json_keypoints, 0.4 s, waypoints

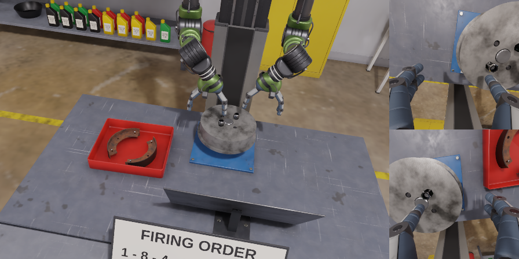R 421 -88 1037, 0 0 -100, -5 -100 0, 115, tips 0 -66 146, 12 66 147, -12 65 147. L 372 117 1043, 0 0 -100, 4 -100 0, 117, tips 0 69 145, 12 -65 147, -12 -65 147. Base. Camera 1408 -45 1821, -74 -6 -67, -15 99 7
{"right": {"points": [420.1, -88.6, 1156.7, 423.8, -21.3, 1036.8, 417.6, -155.7, 1036.6], "thumb": [0.0, -66.1, 146.4], "index": [11.5, 66.0, 146.9], "middle": [-11.5, 65.2, 146.8]}, "left": {"points": [372.1, 117.5, 1163.1, 374.2, 49.0, 1043.2, 369.1, 185.6, 1043.0], "thumb": [0.0, 68.7, 145.3], "index": [11.5, -65.3, 147.0], "middle": [-11.5, -64.8, 146.7]}, "base": [0.0, 0.0, 0.000]}

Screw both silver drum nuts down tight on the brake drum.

{"right": {"points": [434.7, -46.4, 1158.0, 437.5, 4.2, 1038.1, 433.2, -96.6, 1037.9], "thumb": [0.0, -48.3, 145.7], "index": [11.5, 48.1, 146.8], "middle": [-11.5, 46.6, 146.6]}, "left": {"points": [390.7, 152.7, 1173.2, 393.7, 101.9, 1053.2, 386.5, 203.3, 1053.2], "thumb": [0.0, 49.7, 145.6], "index": [11.5, -48.0, 146.8], "middle": [-11.5, -45.9, 146.6]}, "base": [0.3, -0.6, 0.000]}
